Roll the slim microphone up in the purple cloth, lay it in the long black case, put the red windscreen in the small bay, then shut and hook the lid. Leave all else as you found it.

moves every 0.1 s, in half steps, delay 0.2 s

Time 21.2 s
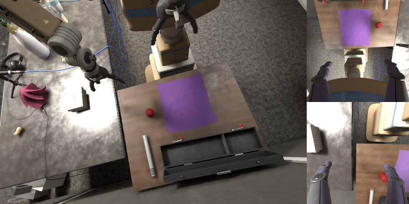C570 R421661323500600500598500521126t500426646i500574647e388552345 L500611342500600500402500478126t500575646i500426647e547530382

hold
hold
hold
hold
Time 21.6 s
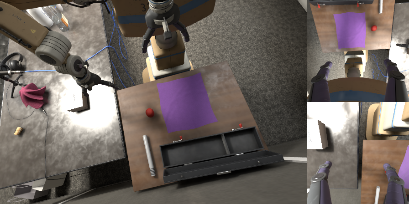C570 R415661318500600500598500520126t500426646i500574647e383552340 L494610336500600500402500479126t500575646i500426647e542530376

hold
hold
hold
hold
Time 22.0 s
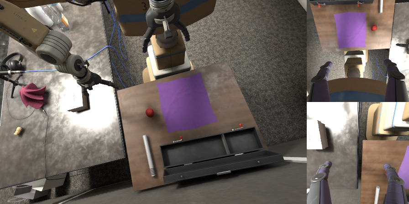C570 R416661319500600500598500520126t500426646i500574647e383552340 L494610336500600500402500479126t500575646i500426647e541530376

hold
hold
Rt500509500i500491500 L530502497501488507500t500491500i500510500
Rt500512500i500488500 L563506490504474515500t500488500i500512500
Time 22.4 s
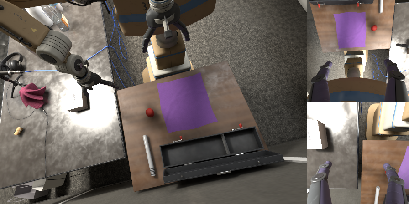C570 R416661319500600500598500520126t500426646i500574647e383552340 L494610336500600500402500479126t500575646i500426647e542530376

Rt500511500i500489500 L574510489505468518500t500489500i500511500
Rt500508499i500490499 L569512491506470516500t500492500i500511500
Rt500506500i500489500 L562516492505470513500t500494500i500511500
Rt500505500i500489500 L558520495505468513500t500495500i500511500
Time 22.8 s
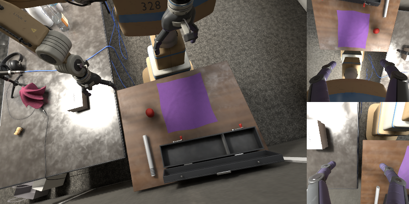C570 R416661318500600500598500520109t500437646i500562647e383552340 L504612334491600502407492464109t500563646i500438647e557530371

Rt500506500i500488500 L555524498507468512500t500494500i500511500
Rt500507500i500489500 L555526498508466511500t500493500i500511500
Rt500508500i500489500 L553532497506466510500t500492500i500511500
Rt500508500i500488500 L549534500507466508500t500492500i500511500
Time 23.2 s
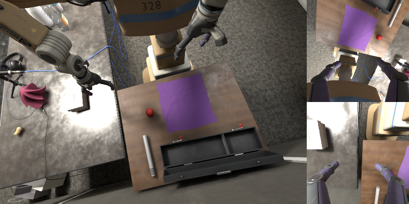C570 R416661319500600500598500520088t500445646i500549647e382552340 L517617332480598503419485443088t500555646i500451647e575533368

Rt500508500i500488500 L546538502508466506500t500492500i500512500
Rt500508500i500488500 L541542502508466506500t500492500i500512500
Rt500508500i500494500 L538546503506466505500t500492500i500511500
Rt500511500i500494500 L536550504506466505500t500489500i500506500e536530495
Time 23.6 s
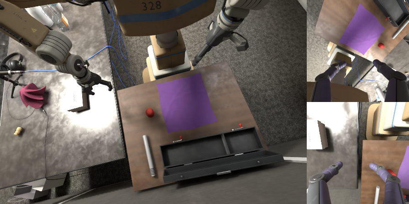C570 R416661319500600500598500520064t500455646i500535647e382552340 L527625331473596502438485423065t500545646i500464647e589540366

Rt500512500i500496500 L532554507507466504500t500488500i500504500
Rt500508500i500499500 L530556508508466502500t500488500
Rt500506498i500488497 L528562511508464502500t500495498i500511497
Rt500504500i500499500 L525564512506464501500t500496500i500501500
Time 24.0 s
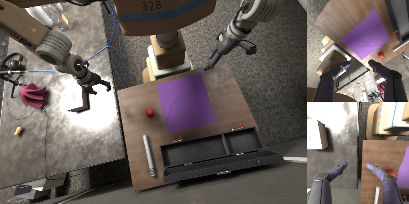C570 R416661319500600500598500520043t500468646i500527647e382552340 L535636332469595500461487409042t500533647i500474647e598547365

Rt500507498i500490497 L521568512507466499500t500498500
Rt500501501i500504501 L518570513508466497500i500496501
L514576516506466496500
Rt500498501 L512580517506466496500
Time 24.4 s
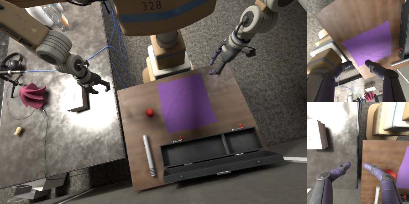C570 R416661319500600500598500520030t500475645i500521646e382552340 L540651334469595498487493401031t500525646i500478646e603557362

L509584518507468495500e502570474
L507578517505470494500e496570476
L504550511502480496500e494540486
hold
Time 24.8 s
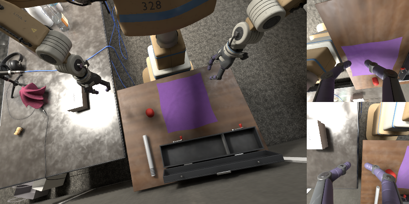C570 R416661319500600500598500520034t500474646i500524647e382552340 L543669337473596496512499401032t500525646i500476647e603570357

L500498504
hold
hold
hold
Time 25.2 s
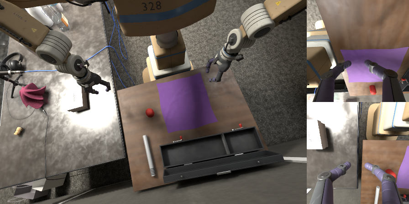C570 R416661319500600500598500520034t500474646i500525647e382552341 L543676338475597494521500402032t500525646i500476647e603575356

R503496504 L504496502
R502494505
L503496504
hold
hold
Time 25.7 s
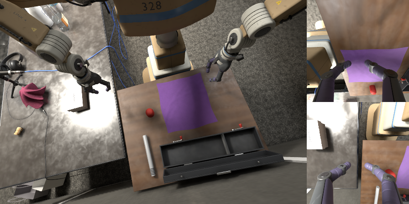C570 R416661319500600500598500520034t500474646i500525647e382552341 L543676338475597494520500402032t500525646i500476647e603574356

hold
R499496497498502499500
R490492488496506500500
R477488478492510498500
R466486465487516496500
R454484458483522494500
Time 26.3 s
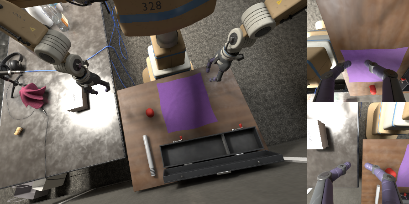C570 R415660317500600499598500518034t500474646i500525647e381552342 L543676338475597494520500402032t500525646i500476647e603574356

R441482451481528493500e457514542
R432482451479532492500e455520547
R424486452478536491500
R423498458479536488500
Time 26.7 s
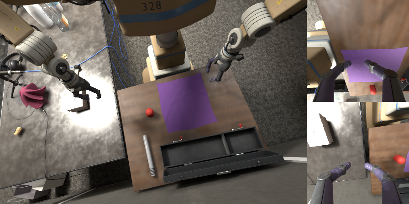C570 R405657308504599487600496502034t500474646i500525647e372555350 L543675338475597494520500402032t500525646i500476647e603574356

R426512464481536484500
R437528469484536483500e457584543
R455544474486532482500e467600531 L501498503
R481560475492526480500e479610516
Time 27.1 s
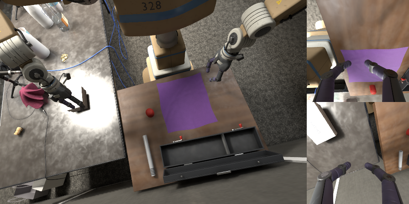C570 R388658297509595471596484477034t500474646i500525647e361566362 L543675338475597494520500402032t500525646i500476647e603574356

R513574473495518478500e495618497 Le496500498
R545580466497510479500e512620479
R582578455498502481500e532618458
R609568451501494485500e549600437
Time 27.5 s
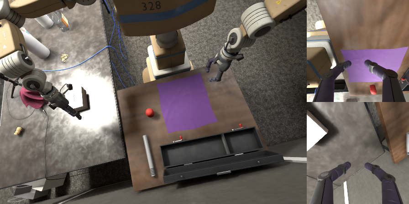C570 R383671290517591463586467460034t500474646i500525647e356589366 L543675338475597494520500402032t500525646i500476647e603574356

R632554444499486488500e563580422
R642532442496478494500e575560414
R647514440496474500500e587538409
R649498441493470505500e594518408
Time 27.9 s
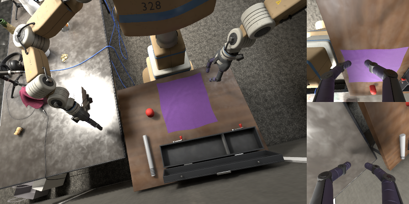C570 R406687279530588464582457463034t500474646i500525647e366611354 L543676338475597494520500402032t500525646i500476647e603574356

R638486445488468512500e596500413
R626482448485466517500e597484420
R610476449483466521500e597472429
R590468453482470523500e592470443
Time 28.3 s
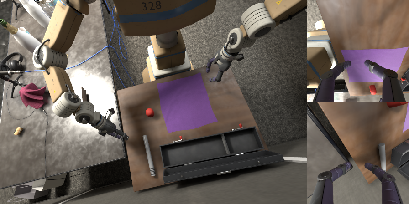C570 R438689265535588467590458485034t500474646i500525647e385616334 L543676338475597494520500402032t500525646i500476647e603574356

R572462457482476523500e581466457
R559462462481480520500e572466466
R543464467483484516500e559470475
R529468476487488514500e547474481
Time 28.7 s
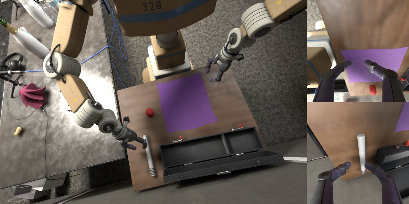C570 R458683254529589464596474511034t500474646i500525647e404609321 L543676338475597494520500402032t500525646i500476647e603574356

R519476485490492511500
R509486495496496505500
hold
hold
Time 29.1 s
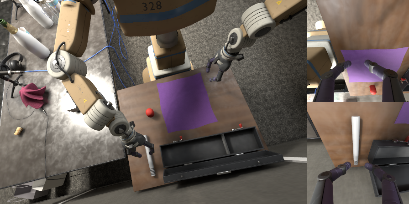C570 R465677248523588458596486523034t500474646i500525647e413604317 L543676338475597494520500402032t500525646i500476647e603574356

hold
hold
hold
R498496504
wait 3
